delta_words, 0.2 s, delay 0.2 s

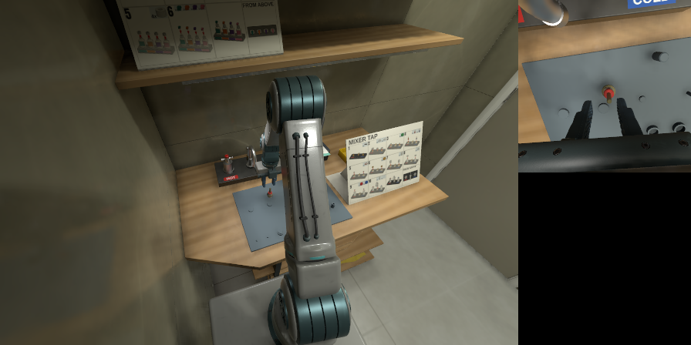R 42 673 586, -1 100 0, 96 1 27, 34. Base. Head -17 46. Camera 772, 0 72 70, 100 0 0

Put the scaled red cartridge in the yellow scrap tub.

R right 8 down 4 near 3 ccw 1 B500500500
